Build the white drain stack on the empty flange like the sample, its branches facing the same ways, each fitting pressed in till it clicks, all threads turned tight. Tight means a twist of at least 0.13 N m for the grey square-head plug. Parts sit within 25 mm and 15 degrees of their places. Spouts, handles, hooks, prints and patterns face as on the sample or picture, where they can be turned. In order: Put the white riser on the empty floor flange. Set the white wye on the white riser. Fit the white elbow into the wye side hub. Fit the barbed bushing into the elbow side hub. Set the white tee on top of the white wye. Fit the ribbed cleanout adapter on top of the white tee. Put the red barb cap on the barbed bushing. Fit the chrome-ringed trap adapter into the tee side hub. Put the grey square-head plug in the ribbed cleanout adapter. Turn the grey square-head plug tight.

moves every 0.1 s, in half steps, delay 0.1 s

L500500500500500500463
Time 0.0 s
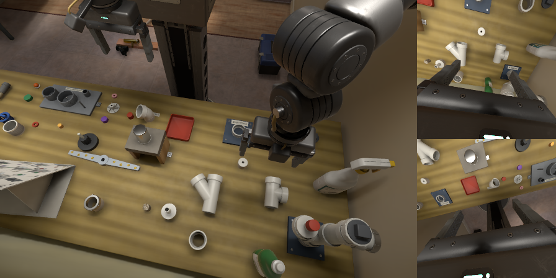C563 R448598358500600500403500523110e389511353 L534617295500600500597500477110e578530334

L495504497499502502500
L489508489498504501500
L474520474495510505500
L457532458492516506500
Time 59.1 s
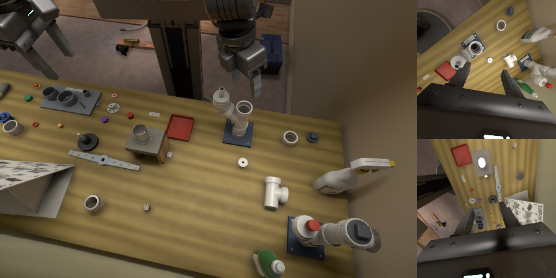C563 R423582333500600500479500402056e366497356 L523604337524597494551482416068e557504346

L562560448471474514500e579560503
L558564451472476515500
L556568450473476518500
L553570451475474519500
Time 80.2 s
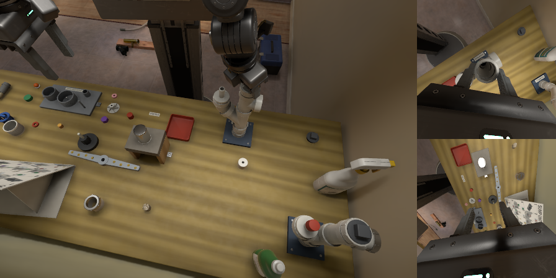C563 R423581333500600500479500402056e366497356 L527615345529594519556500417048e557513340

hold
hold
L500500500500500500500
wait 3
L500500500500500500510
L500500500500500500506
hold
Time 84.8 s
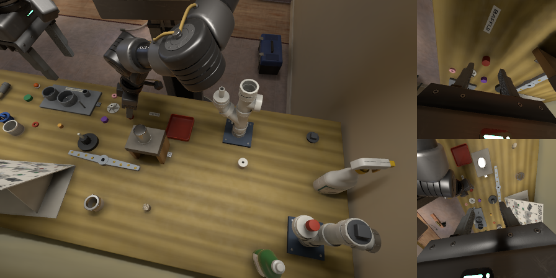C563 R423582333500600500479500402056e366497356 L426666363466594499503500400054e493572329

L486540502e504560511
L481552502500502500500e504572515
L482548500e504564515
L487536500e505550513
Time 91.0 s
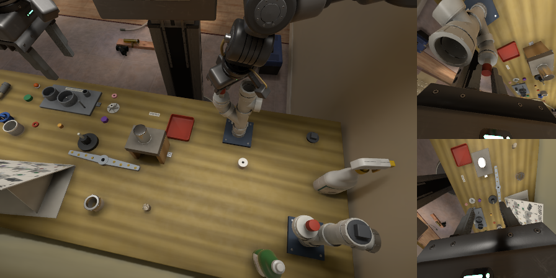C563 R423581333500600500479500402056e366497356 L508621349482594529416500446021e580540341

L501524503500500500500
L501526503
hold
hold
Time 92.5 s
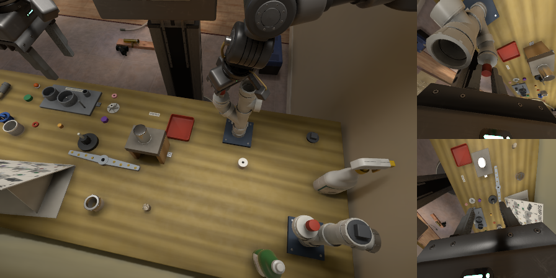C563 R423581333500600500479500402056e366497356 L508621349481594529416500446025e580540341

L500500500498500499531
hold
hold
L500494500
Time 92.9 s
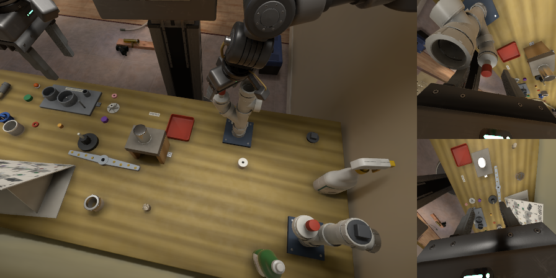C563 R423581333500600500479500402056e366497356 L508621349481594529416500446070e580540341

L501484498
L499464493499502502500
L494444486496506504500e502458514
L477434475491514509500
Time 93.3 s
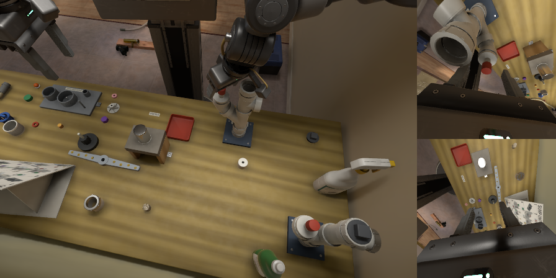C563 R423582333500600500479500402056e366497356 L508618348481594529416500446070e581538342

L456438463484522514500
L436450453479528519500
L424464447477530520500
L417478443478530518500
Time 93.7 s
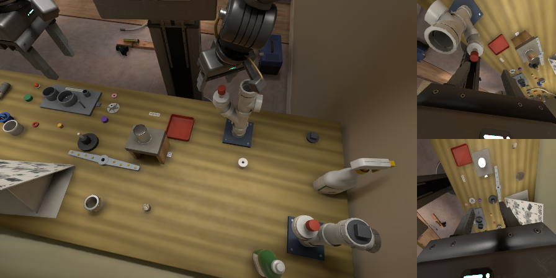C563 R423581333500600500479500402056e366497356 L501606342476594523410487458070e577531342

L411486440476530517500e440490468
L409496440474530516500e435494468
L408502439474528516500e437502469
L406510438472528515500e433510469
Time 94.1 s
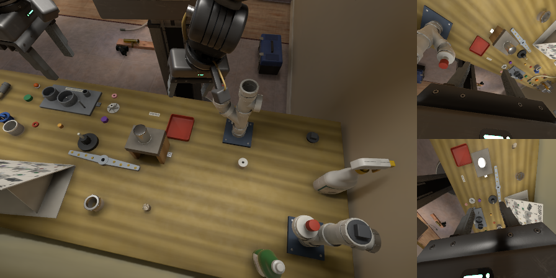C563 R423581333500600500479500402056e366497356 L487603332470594515406473478070e566528336

L409516437472528515500
L409522437471530513500
L408528439471528513500
L407534440470528512500
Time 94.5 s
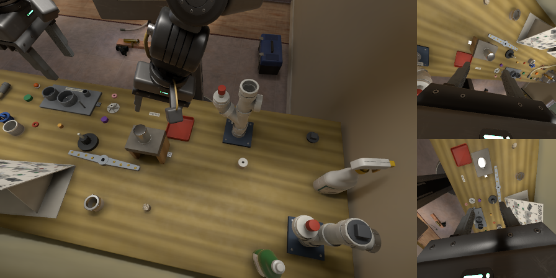C563 R423581333500600500479500402056e366497356 L466606318462592504408462506070e552531330

L409540441468528511500
L413546441469528509500
L416552445469526509500e433538482
L419560447467526508500
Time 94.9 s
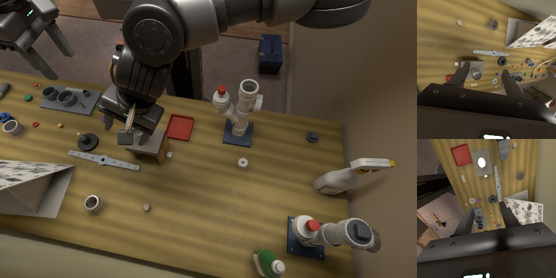C563 R423581333500600500479500402056e366497356 L450612308456590495413459529070e538538325

L423566448466526505500
L426572450466526505500
L430578452466526505500
L436584457466524505500
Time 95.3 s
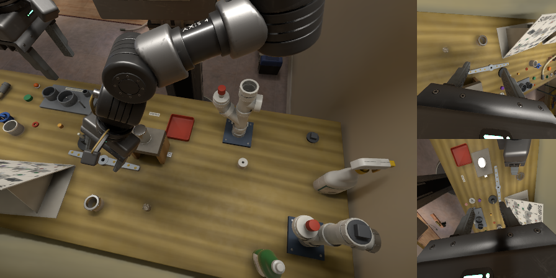C563 R423582333500600500479500402056e366497356 L432625296449585484424465555070e525547322

L444590461465524503500
L450596466463522502500
L457600470464522500500e451574509
L465600476464520500500
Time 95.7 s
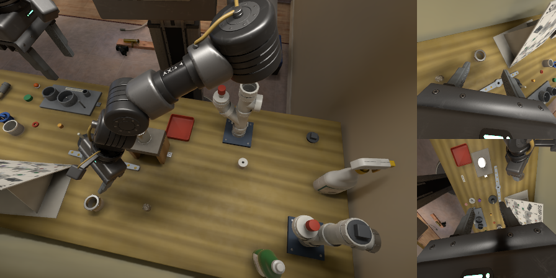C563 R423582333500600500479500402056e366497356 L420642288444579474436479574070e514561322

L474592480469518500500
L484578488473514500500
L493554492482510500500
L497532496489506499500
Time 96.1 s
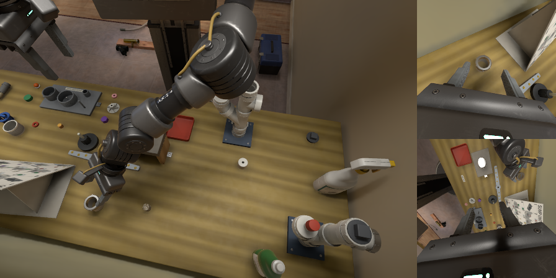C563 R423582333500600500479500402056e366497356 L414659284440572465446495584070e506575325

L500514500
L499506502
hold
hold
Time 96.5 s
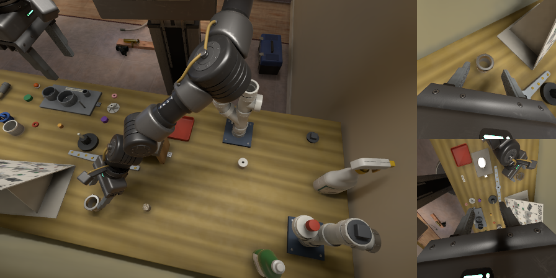C563 R423581333500600500479500402056e366497356 L414663284440571464448500585070e505578326

hold
L496508496
L487516489498500499500e488528510
L475530483e472550520
L469538478e460556527
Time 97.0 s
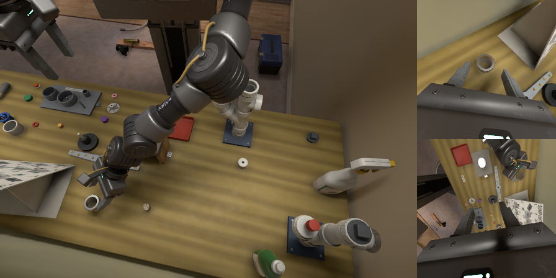C563 R423581333500600500479500402056e366497356 L413665283440571463448500585070e504581327

L472538480e453546528
L480526486
L490512493
hold
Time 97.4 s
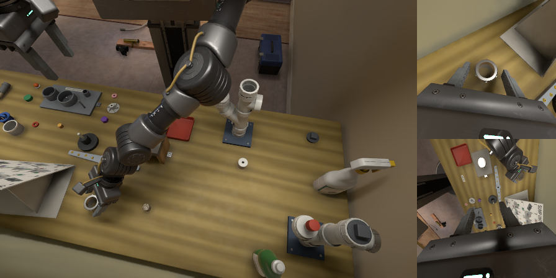C563 R423581333500600500479500402056e366497356 L407672279440571463448500585070e496589332

L501500498
hold
hold
L499500502499500502465
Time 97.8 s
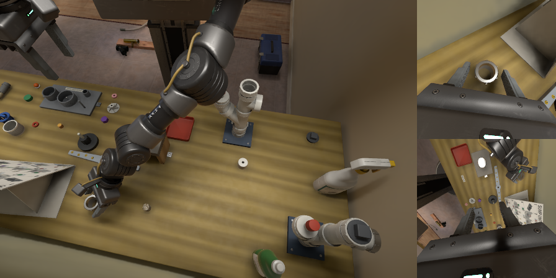C563 R423582333500600500479500402056e366497356 L407672279440571463448500585070e495590332

hold
hold
hold
hold
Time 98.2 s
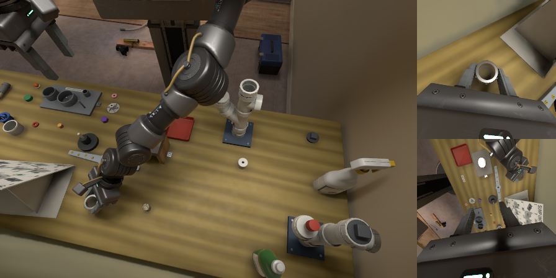C563 R423582333500600500479500402056e366497356 L407672279439570463448500585047e495590332

hold
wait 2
L500488500
L500472500
L501446498502498501500
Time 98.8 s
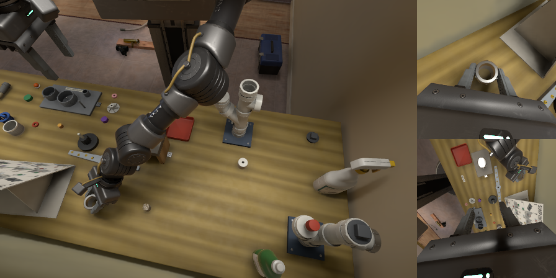C563 R423582333500600500479500402056e366497356 L407671279439570463448500585047e496590332

L504422502504498502500
L508400506511494505500
L514388507519492507500
L520388510528486512500
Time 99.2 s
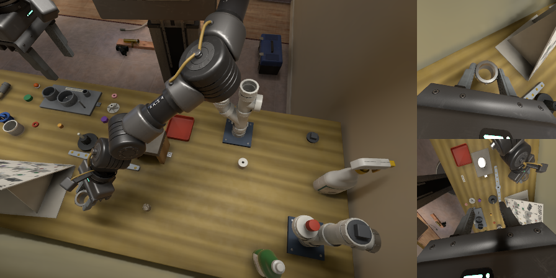C563 R423582333500600500479500402056e366497356 L408658279439570463446497584047e501580327

L523396512531484513500
L529402514536480513500
L534406517536480513500
L540410518539480512500
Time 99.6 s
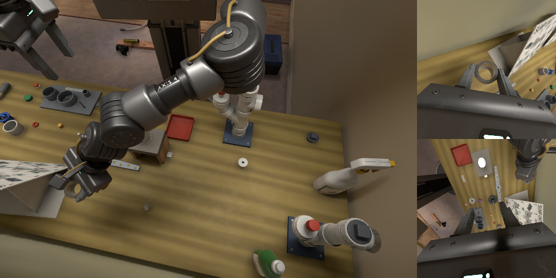C563 R423582333500600500479500402056e366497356 L413635281437572472437474573047e511567323

L546414520539480512500e562452493
L551420523537482511500
L556424523538482510500
L561428526538480508500
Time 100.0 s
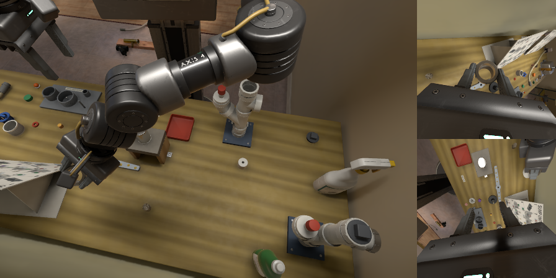C563 R423582333500600500479500402056e366497356 L422619286434573481432452556047e523558322

L564432525538480508500
L569436527537480507500
L573438529538480505500
L576444531540480504500
